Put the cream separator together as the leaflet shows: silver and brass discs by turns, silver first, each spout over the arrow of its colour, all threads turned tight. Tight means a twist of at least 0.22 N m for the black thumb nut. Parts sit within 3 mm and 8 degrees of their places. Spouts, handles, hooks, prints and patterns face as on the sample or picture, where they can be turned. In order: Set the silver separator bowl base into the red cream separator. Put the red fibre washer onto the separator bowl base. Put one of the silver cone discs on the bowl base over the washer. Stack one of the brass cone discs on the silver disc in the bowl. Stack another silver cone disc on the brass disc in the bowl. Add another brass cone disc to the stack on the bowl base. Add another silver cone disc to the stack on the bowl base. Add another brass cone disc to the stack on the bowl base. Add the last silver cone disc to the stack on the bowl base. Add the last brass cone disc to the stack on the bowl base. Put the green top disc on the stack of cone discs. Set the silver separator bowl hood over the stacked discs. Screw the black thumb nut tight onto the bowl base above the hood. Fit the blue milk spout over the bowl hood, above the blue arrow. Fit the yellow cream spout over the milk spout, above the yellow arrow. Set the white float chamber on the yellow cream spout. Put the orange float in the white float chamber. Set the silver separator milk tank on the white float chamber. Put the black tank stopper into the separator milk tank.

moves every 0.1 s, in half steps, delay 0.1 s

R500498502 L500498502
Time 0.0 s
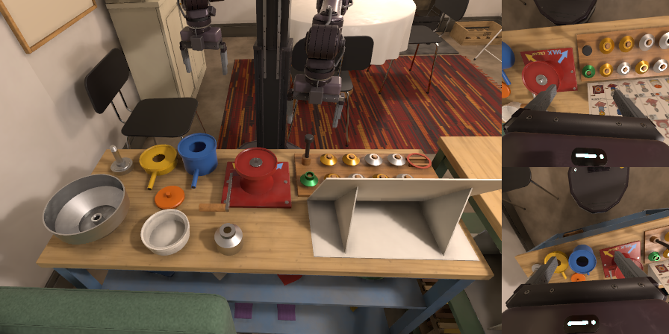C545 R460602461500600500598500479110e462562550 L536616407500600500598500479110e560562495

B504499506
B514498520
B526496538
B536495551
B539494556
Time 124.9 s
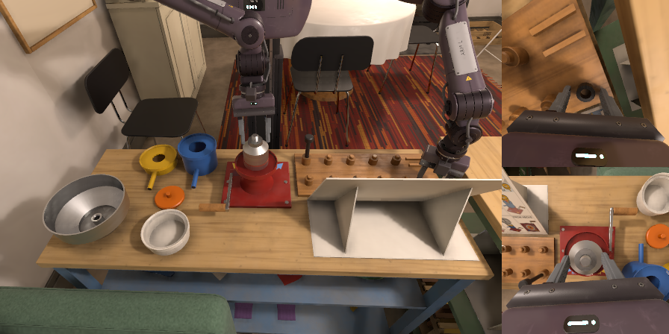C545 R497629405502595469400500494060e431527428 L633671396500600500584500446055e621554455

L498498502
hold
hold
hold
hold
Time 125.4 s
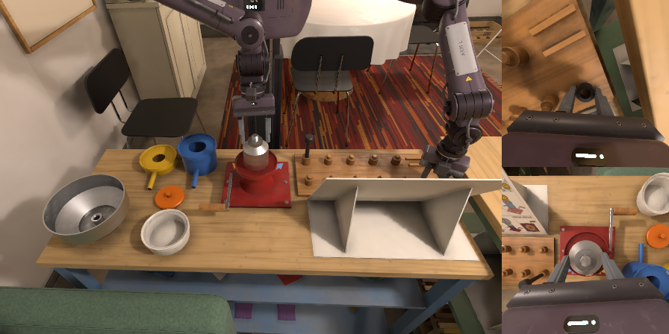C545 R497629405502595469400500494060e431527428 L633671396500600500584500446035e621554455

hold
R498472502 L490470503
R498442502500500500462 L474442505
R496418504 L438434507
R486414503 L401440509
R454446500506504500500e459470526 L383448508e500476496
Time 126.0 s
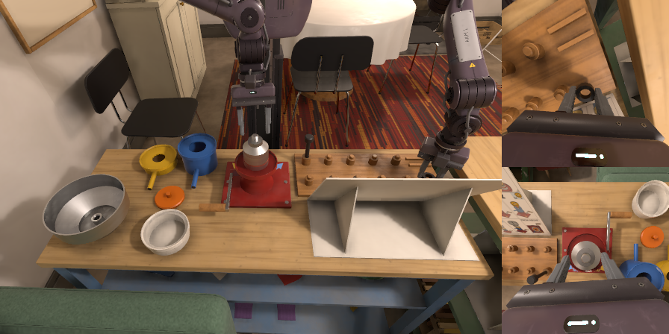C545 R497618405502595469400500494060e429521430 L626662397500600500584500446035e625548459

R422486496510508501500 L377454508e491478484
R400516493512510501500 L375458508
R388532494514510501500 L377458508
R384538498514510501500 L377458510
R386536498514512499500 L379456510e468488458
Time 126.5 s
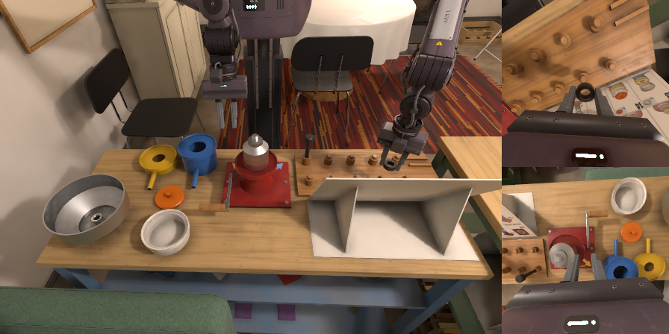C545 R476615403500597477400500500022e411520439 L594650399500600500584500446035e624543456

R388536496514512499500 L379456510e460484452
R386538494514512501500 L379458510
R386538494514512501500 L379458510
R388536494512512499500 L379458508500498500500e433488444
R400532497512510499500e477514527 L379458508e421468442
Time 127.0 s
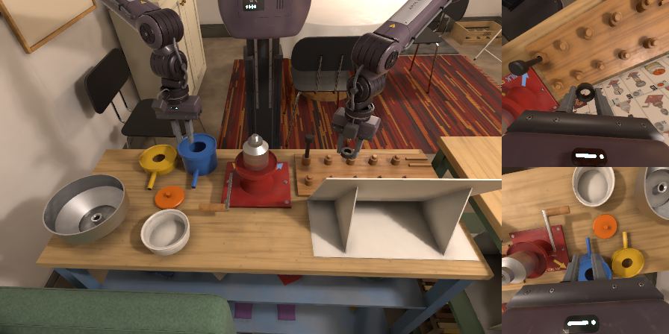C545 R445626402499600491401500512022e394527452 L560638401500600500584500446035e613540444

R416526498510508499500e485514517 L379456510e411456445
R440516497506506500500e490520509 L381456510e404460453
R464510500504504500500e496518504 L381458510e402460461
R484504501 L383458508e397460471
L385460508e397474477
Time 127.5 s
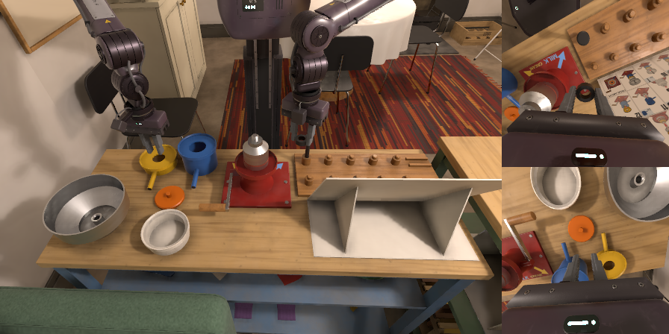C545 R424632401500600500402500519022e388532458 L526626403501600500585499447035e589529431

L391468508
L405478509
L432488507
L456494506e450494499
L480496503e470488502
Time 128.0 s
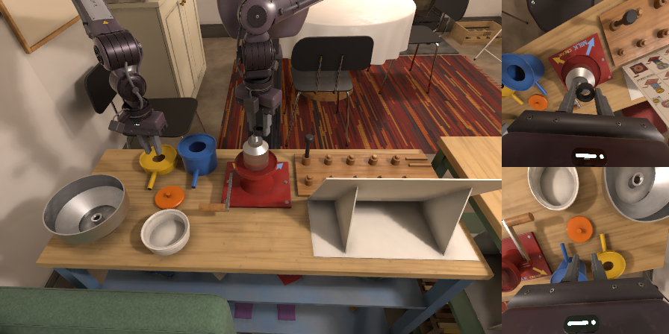C545 R424633401500600500402500519022e388533458 L499619405501600500585499447035e566526427

hold
hold
L504500502
hold
hold
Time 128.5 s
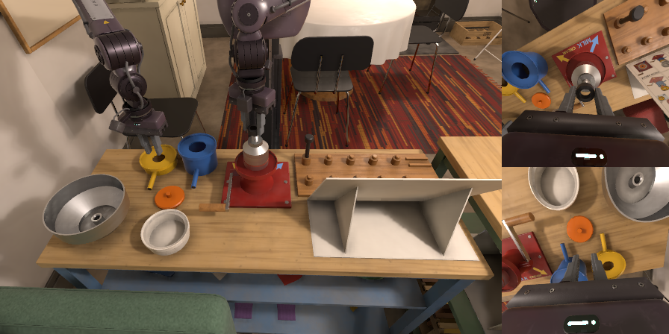C545 R424633401500600500402500519022e388533458 L496619405500600500585500447035e562524428

hold
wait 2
R504496502 L506498502
R506496502
L506500502
hold
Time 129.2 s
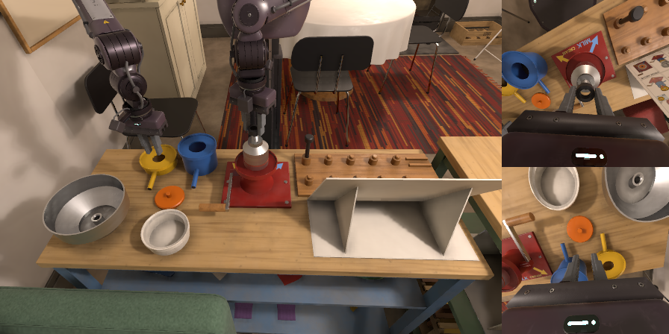C545 R424632401500600500402500519022e388532458 L497619405500600500585500447035e563524427

hold
L502508506500502500500
L502518508
L502518506
L502514502
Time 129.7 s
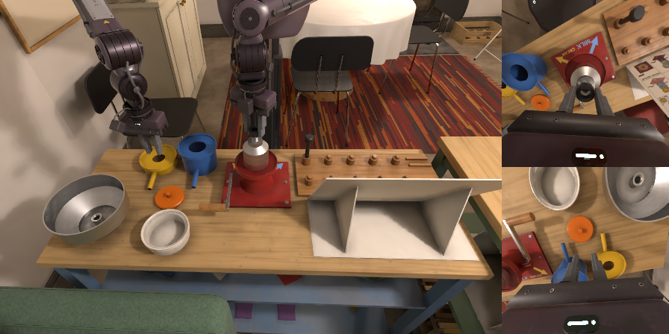C545 R424632401500600500402500519022e388533458 L497621406500600500584500446035e563526427

L502514502
L502512502
hold
hold
L502500502500526500500
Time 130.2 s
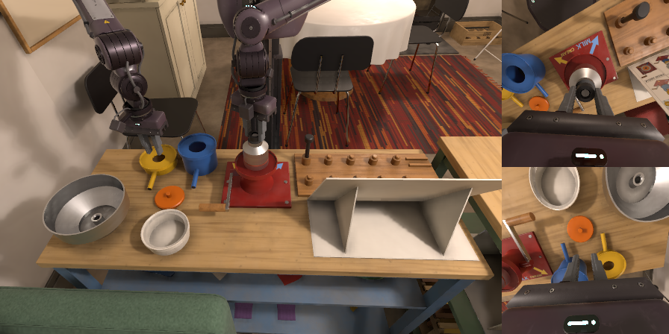C545 R424632401500600500402500519022e388532458 L497625406500600500584500446035e563528427

L500500502500556500500
L500500502500578500500e484478505
L500500502500594500500
L502500504500602500500
L502500504502604500500e480472509
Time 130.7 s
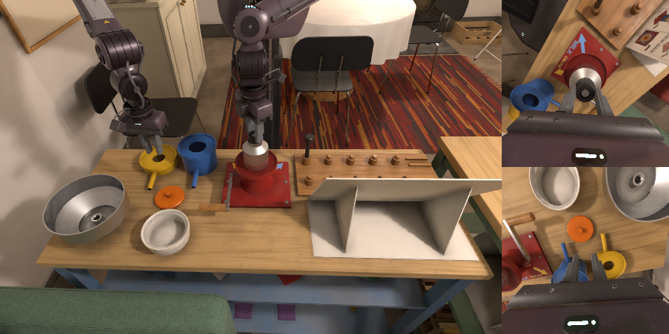C545 R424632401500600500402500519022e388533458 L497625405500600500543500410035e560523428

R502498502 L502500502502604500500
L502500504500604500500
L502500504500602500500e475472513
L502500502500602500500
L502500502500604500500
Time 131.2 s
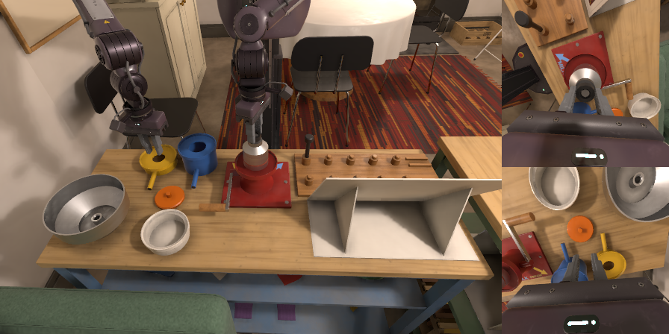C545 R424633401500600500402500519022e388533458 L497625405500600500449500414035e556515431

L502500502500598500500e482488507
L502500502500574500500
L502500502500548500500
L502500504500536500500e498508496
L502500504500534500500e502516492
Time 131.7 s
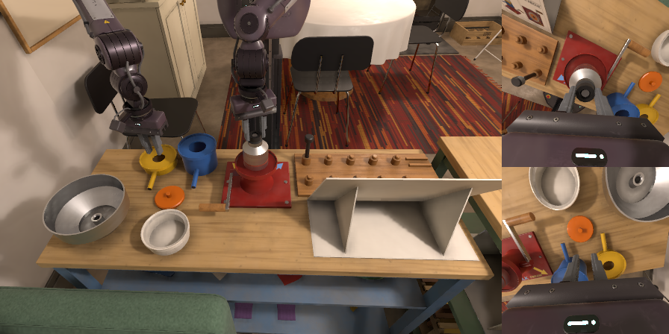C545 R424632401500600500402500519022e388533458 L497625405500600500403500474035e553510433

L502500502500534500500
L502500502500538500500
L502500502500562500500e492500502
L502500502500590500500e496506498
L502500502500602500500e496506498
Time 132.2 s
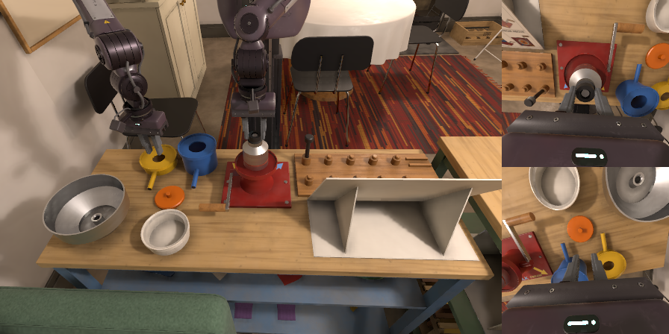C545 R424632401500600500402500519022e388533458 L497625405500600500401500515035e553510433

L502500502500602500500e496506498
L502500502500602500500e496506498
L502500502500604500500e494502500
L502500502500604500500e494502500
L502500504500604500500e496506498
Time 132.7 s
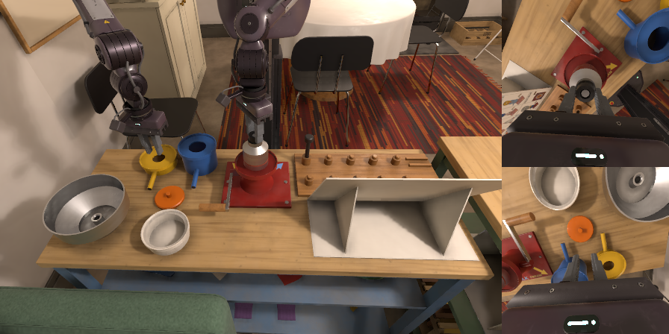C545 R424632401500600500402500519022e388533458 L497625405500600500457500590035e553510433

L502500504500602500500e498506498
L502500502500604500500e496506498
L502500502502604500500e494506498
L502500502502600500500e496510496
L502500504500586500500
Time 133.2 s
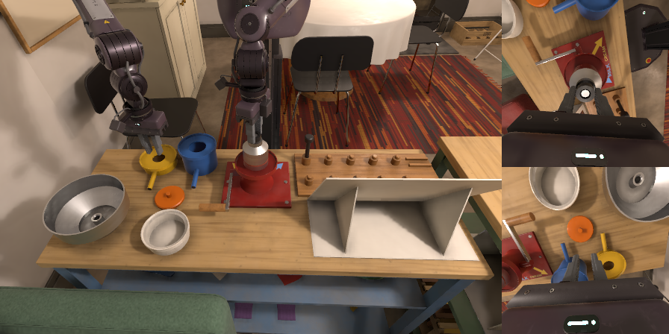C545 R424632401500600500402500519022e388532458 L497625405500600500552500586035e553510433

L502500504500566500500
L502500504500538500500
hold
L502500502
hold
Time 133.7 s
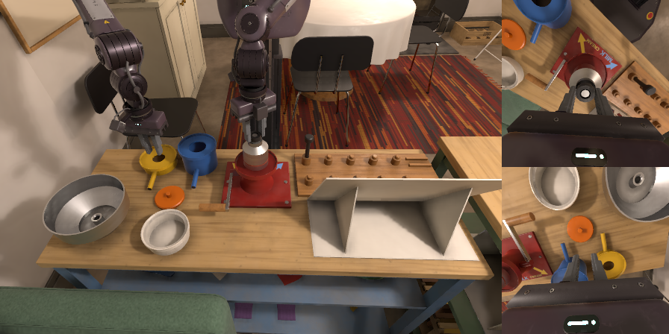C545 R424633401500600500402500519022e388533458 L497625406500600500587500550035e552509434

L502500502500500500513
hold
hold
hold
hold
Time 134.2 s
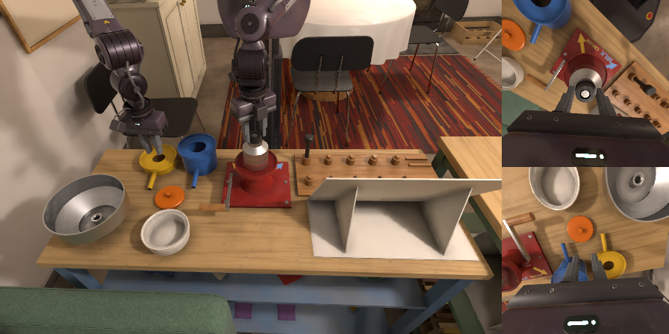C545 R424632401500600500402500519022e388533458 L497625406500600500587500550048e552509434

hold
L502498502500494500500
L502498502500474500500
L502498502500448500500
L502498502500424500500
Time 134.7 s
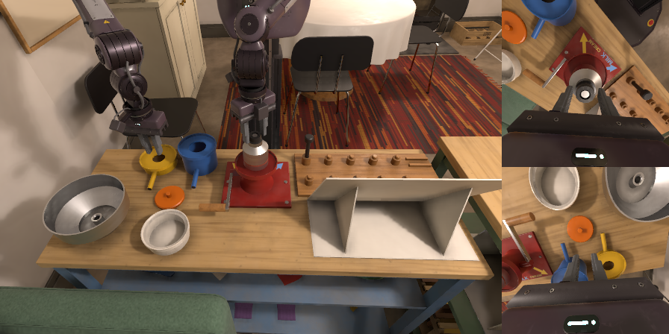C545 R424632401500600500402500519022e388532458 L497625406500600500579500562048e552509434

L502500502500408500500
L502500502498400500500
L502498502498398500500
L502498502500400500500
L502498502500400500500
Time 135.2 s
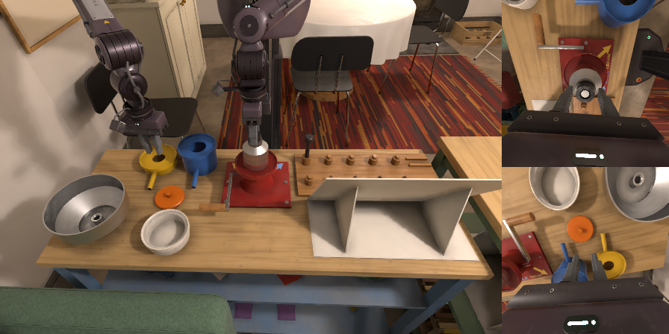C545 R424632401500600500402500519022e388532458 L497625405500600500501500600048e557517430

L502500504498398500500
L502500502498398500500
L502498502500400500500
L502498502500400500500
L502500502498398500500
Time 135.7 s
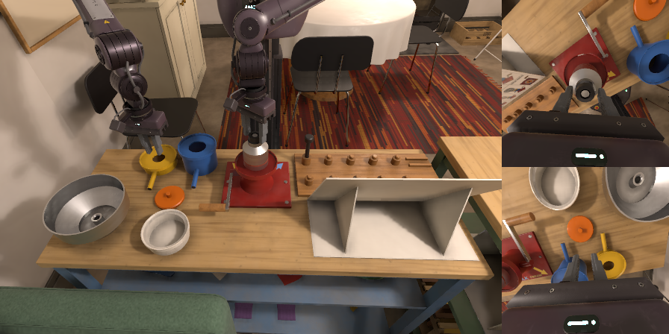C545 R424632401500600500402500519022e388532458 L497625405501600500418500558048e561526427

L502500502498398500500e500510498
L502498502500400500500e496500500
L502498502500400500500e492494502
L502500504498398500500
L502498504498398500500e496502500
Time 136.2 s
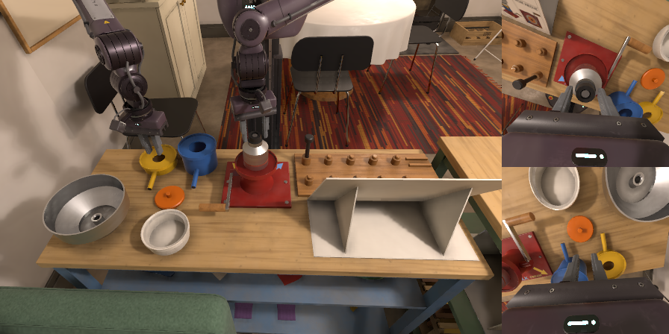C545 R424633401500600500402500519022e388533458 L497625405501600500406501466048e562528427

L502498502500400500500
L502498500500400500500e494500500
L502500502500398500500e496500500
L502498502498398500500e492494502
L502498504500398500500e496502500
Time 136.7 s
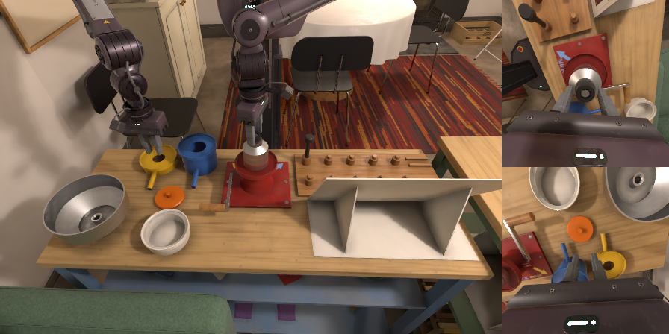C545 R424633401500600500402500519022e388532458 L497625405501600500475500403048e562529427

L502498502500402500500e496502500
L502500502500416500500
L502498502500436500477e496502500
L502498502500464500500
L502498502498488500500
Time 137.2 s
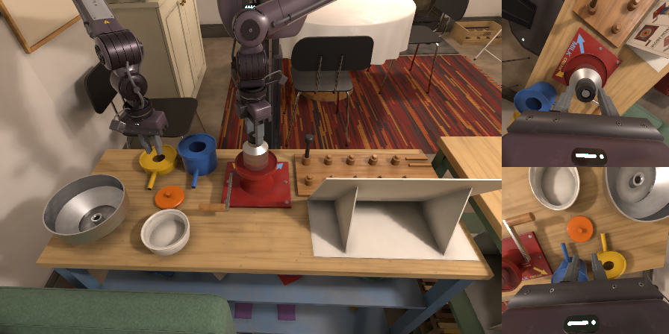C545 R424632401500600500402500519022e388533458 L497625405501600501548500412048e562529427

hold
hold
hold
hold
hold
L502498504500526500500
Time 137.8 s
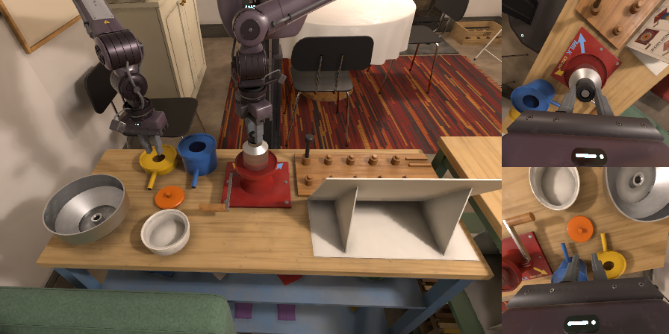C545 R424632401500600500402500519022e388533458 L497625405501600500550500414035e562529427

L502498504500554500500
L502498502500578500500e484476505
L502498502500592500500
L502498504500600500500
L502498502500602500500
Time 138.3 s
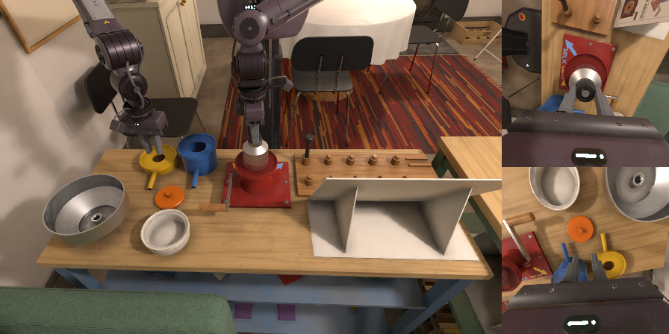C545 R424632401500600500402500519022e388533458 L497625405501600500498500400035e561524428

L502498502500602500500e480470509
L502498502500600500500
L502498502500600500500
L502498502500600500500e477472513
L502498502502600500500
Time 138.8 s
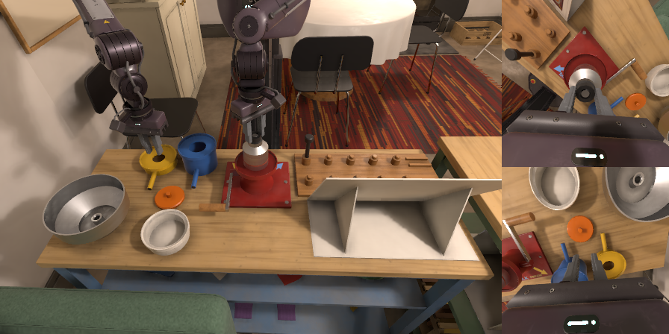C545 R424632401500600500402500519022e388532458 L497625405501600500417500445035e557517430

L502498502502602500500
L502498504500602500500e484488507
L502498504500602500500e494498502
L502498502500600500500e494500502
L502498502502600500500e494502500
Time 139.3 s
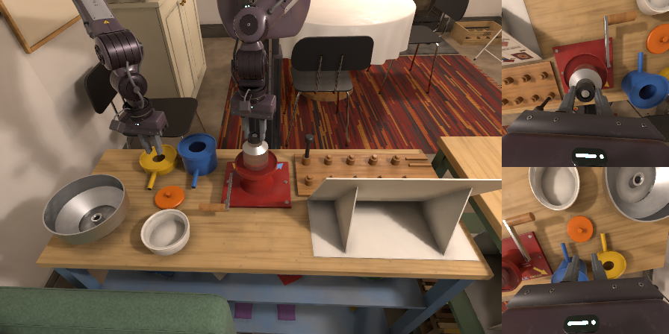C545 R424632401500600500402500519022e388533458 L497625406501600499407501537035e553511433

L502498502502602500500e496506498
L502498502500602500500e496504498
L502498502500600500500e496502500
L502498502500600500500e496504500
L502498502500602500500e496504500
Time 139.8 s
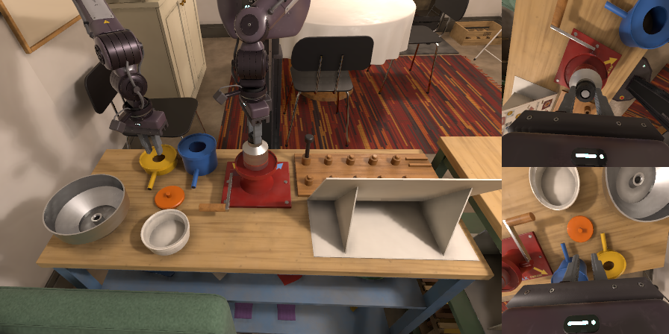C545 R424632401500600500402500519022e388532458 L497626405500600499477501597035e553511433

L502498502500602500500e494502500
L502498502500602500500e496506498
L502498502500598500500e498508496
L502498502500584500500e496506498
L502498502500566500500
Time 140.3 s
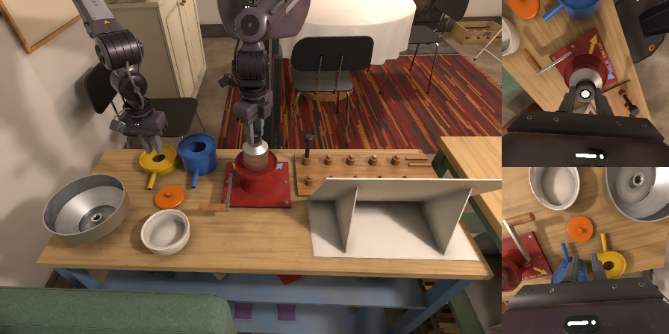C545 R424632401500600500402500519022e388533458 L497626405500600500566500575035e553511433

L502498504500536500500
L502498504500512500500
hold
hold
L502498502500500500513
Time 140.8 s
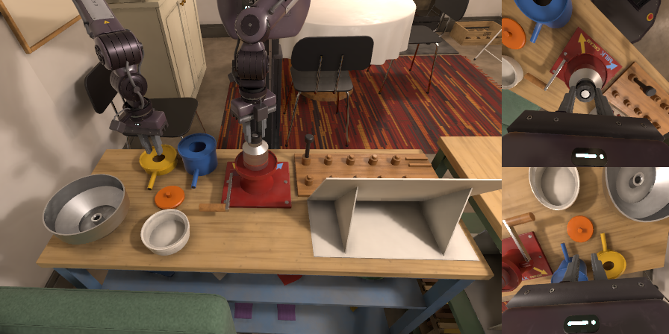C545 R424633401500600500402500519022e388533458 L497626405500600500586500551035e552510433

hold
hold
hold
L502498502500494500500
L502500502500474500500
L502500502500448500500
